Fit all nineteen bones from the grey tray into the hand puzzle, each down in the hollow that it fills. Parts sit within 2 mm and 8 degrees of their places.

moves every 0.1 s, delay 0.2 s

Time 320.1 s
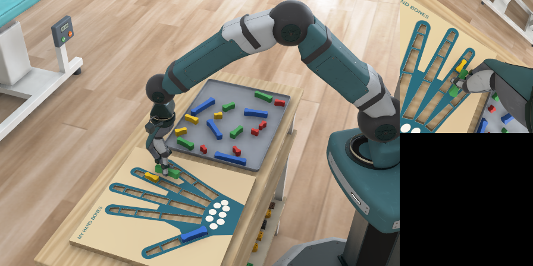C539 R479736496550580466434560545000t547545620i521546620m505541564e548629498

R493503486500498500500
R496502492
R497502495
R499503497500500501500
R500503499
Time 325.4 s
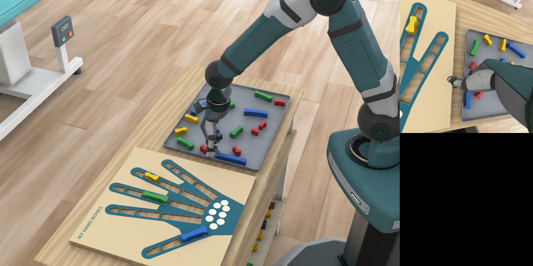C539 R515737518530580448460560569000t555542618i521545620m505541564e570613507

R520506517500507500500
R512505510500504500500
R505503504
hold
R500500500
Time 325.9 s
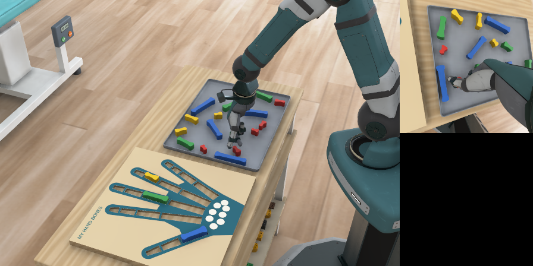C539 R530741530520580444473560575000t555542618i521545620m505541564e576611512

hold
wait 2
R500505500t500499500
R500510500
R500511500
R500509500t500499500
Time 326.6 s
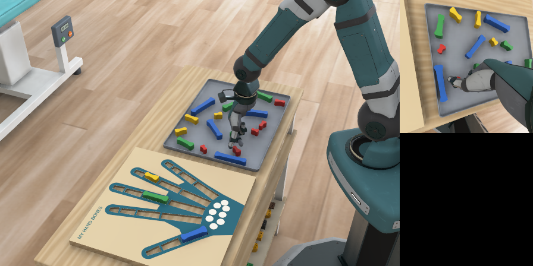C539 R530742531521580444473560575000t555541618i521545620m505541564e576612512

R500506500t500499500
R500504500t500499500
hold
hold
hold
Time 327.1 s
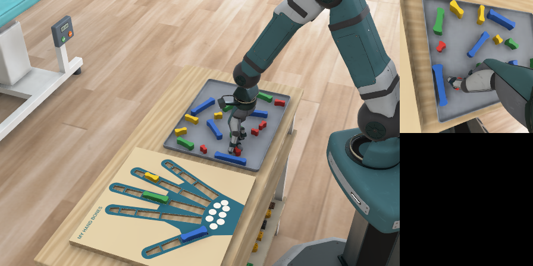C539 R530746531521580443473560575000t555540618i521545620m505541564e573614514

Rt497503500
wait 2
Rt497503500
Rt497503500
Rt497503500
Rt497503500
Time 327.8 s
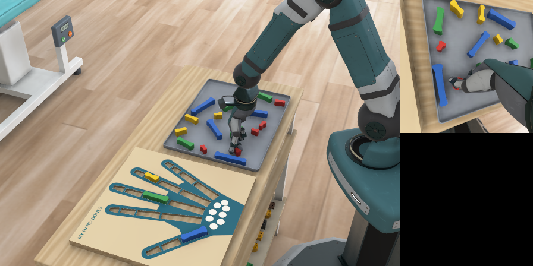C539 R530746531521580443473560575000t551543618i521545620m505541564e573614514

hold
Rt497502500
hold
Rt497502500
Rt497503500i500501500
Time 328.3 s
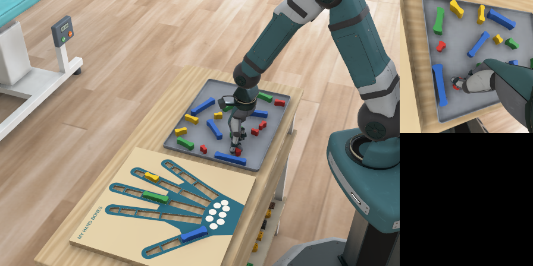C539 R530746531521580443473560575000t547547618i521545620m505541564e573614514

hold
hold
Rt498501500
hold
R500499500
R500494500
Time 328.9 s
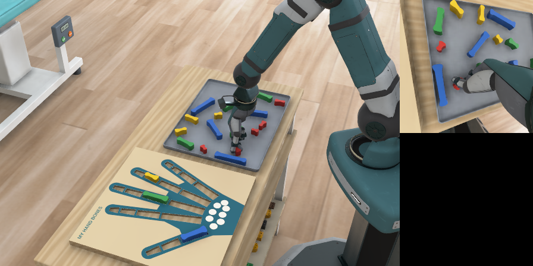C539 R530746531521580444473560575000t546548619i521546620m505541564e573614514

R500489500
R500483500
R500480500
R500486500
hold
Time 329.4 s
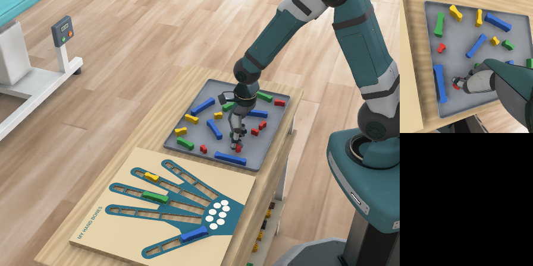C539 R530742531520580444473560575000t545548618i521546620m505541564e576612512

R500500500
hold
R500499500
R495495499500499500500
R489491497500498500500
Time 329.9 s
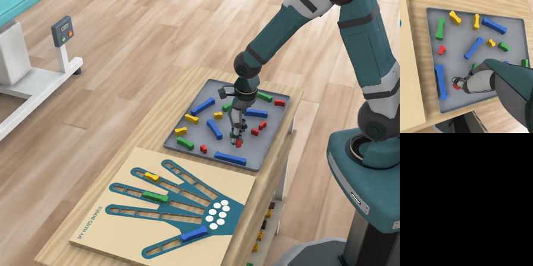C539 R530738531521580443473560575000t545548618i521546620m505541564e578610511

R479493493500496500500
R468497490500493500500
R456500487500490500500
R447500485500488500500
R444500483500488500500
